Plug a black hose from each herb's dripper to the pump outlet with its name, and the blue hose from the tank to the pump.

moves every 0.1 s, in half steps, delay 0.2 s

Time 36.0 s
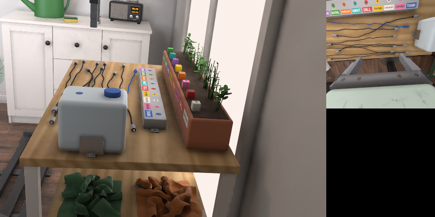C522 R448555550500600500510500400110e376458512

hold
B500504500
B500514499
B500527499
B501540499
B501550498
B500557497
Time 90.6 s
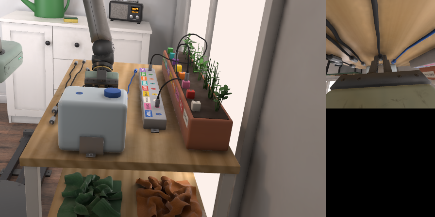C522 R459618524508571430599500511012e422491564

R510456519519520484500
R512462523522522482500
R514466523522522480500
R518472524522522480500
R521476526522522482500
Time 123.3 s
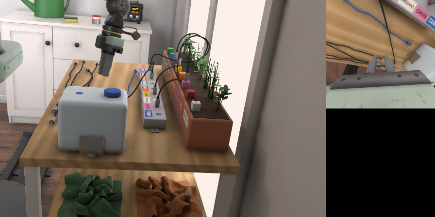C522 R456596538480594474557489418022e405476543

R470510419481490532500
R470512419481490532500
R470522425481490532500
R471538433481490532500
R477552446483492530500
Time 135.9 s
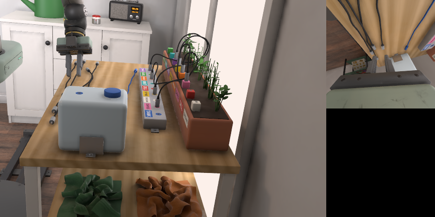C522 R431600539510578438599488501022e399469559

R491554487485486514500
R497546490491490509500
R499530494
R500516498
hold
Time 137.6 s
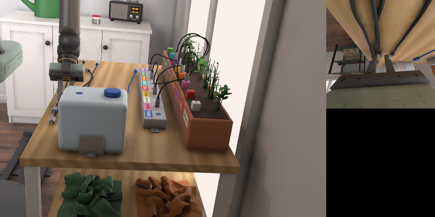C522 R429617527510571430599500514022e418486557

R516500502
R516500502
R508504501
R502506502
R500506500
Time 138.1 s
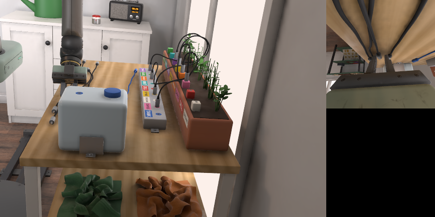C522 R432618527510571430599500514022e419487557

R500506500
hold
R500502500
hold
hold
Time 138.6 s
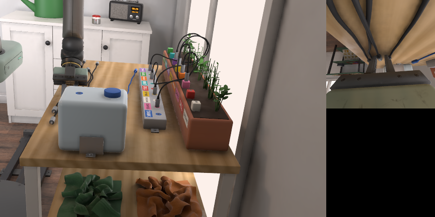C522 R432619527510571430599500514022e420488557

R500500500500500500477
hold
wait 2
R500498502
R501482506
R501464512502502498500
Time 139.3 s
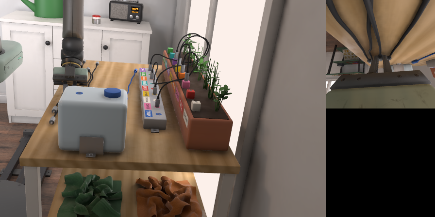C522 R432619527510571430599500514012e420488557

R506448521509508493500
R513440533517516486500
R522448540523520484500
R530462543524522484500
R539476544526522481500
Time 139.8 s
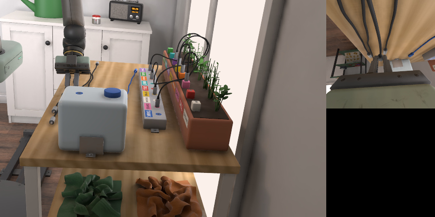C522 R435607533510576436599492506014e406475557

R539484548526522481500
R541488548526522481500
R541488546526522481500
R539488544524522482500
R539488546524522482500
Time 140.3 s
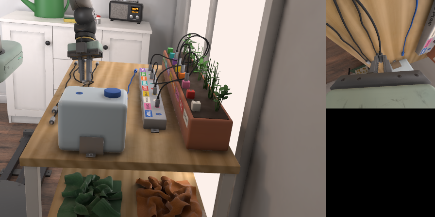C522 R445602546513588453595476481012e399470556

R539488546526522481500
R539488544526522481500
R539488544526522481500
R539488544524522482500
R537488545524522482500
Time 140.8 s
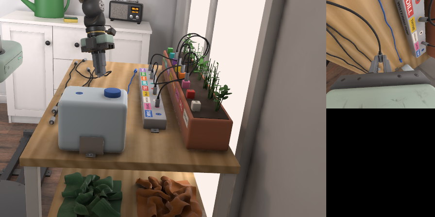C522 R456598558521594472583468455012e397468556

R537490545526522481500e498500500
R536490543526522481500e498500502
R536490543524522482500e499498512
R537488545524520480500
R537488545526520481500
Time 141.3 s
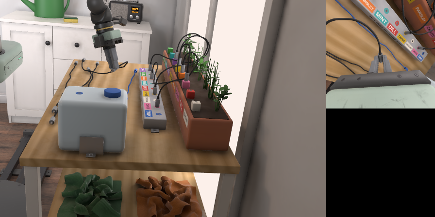C522 R466595570533593488565468431012e396468557

R536490541524522482500
R538494536522520482500
R531496527519516486500e498504559
R521498514513512491500e503504530
R517502506509510493500e513506489
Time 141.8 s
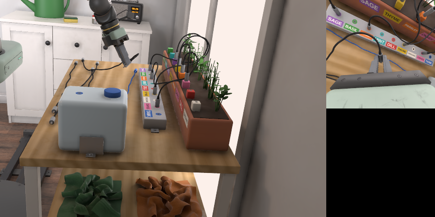C522 R476593581548588501545476414012e396468570

R517502510509508493500e520508456
R521500506509508493500e521510450
R525500508511510491500
R537508506517516488500
R551514503524520484500
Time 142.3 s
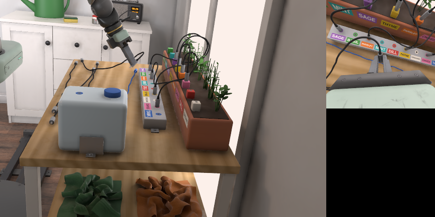C522 R482594584555583504535482408012e401471562

R557520502526522479500
R555524503524520482500
R547532503519514486500
R536536500513510491500
R522530502e529538487
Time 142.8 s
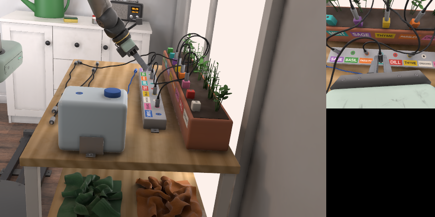C522 R496600584568572509516498401012e416486541

R512520501
hold
hold
hold
hold
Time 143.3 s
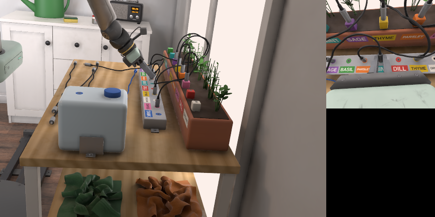C522 R499604584570571510514500401012e420491539

hold
R502500500499506492500
R504500500500512484500
R502500500500516478500
R502500502499520474500
R502500502501522470500
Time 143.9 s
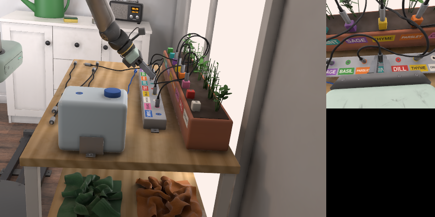C522 R500604584576565505508499400012e422495538

R502502500501520470500
R502500500499518472500
R502500500500518476500
R502500500500514484500
R502502500499508490500
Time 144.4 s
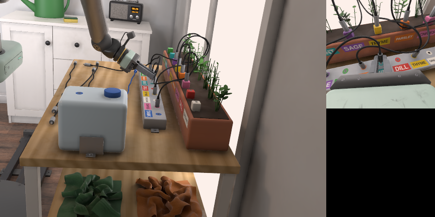C522 R500604585590543490489499401012e430506542

hold
hold
hold
hold
hold
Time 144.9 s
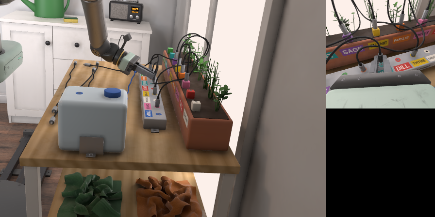C522 R501605585592537485484500401012e432509543

R500504500
R500508498500500498500
R500510498
R500510500
R498510502
R498508502
R496510500
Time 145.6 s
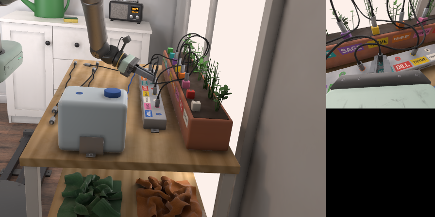C522 R501607584592536485484500401012e433511544

R494512501
R494516501
R492520501
R492524501
R494528501
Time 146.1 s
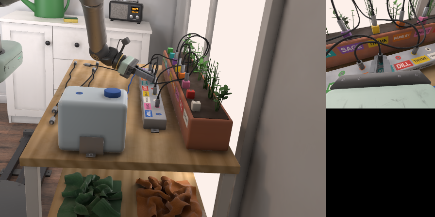C522 R500608584593534485484500401012e434513544

R494522501
R494516501
R494512501
R494508501
hold
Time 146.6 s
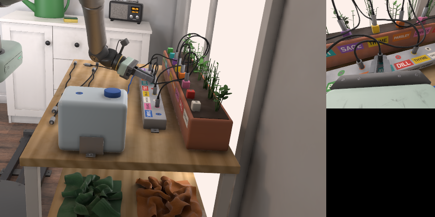C522 R500608584593534485484500401012e434513544

hold
R494508501501500506510
hold
hold
hold
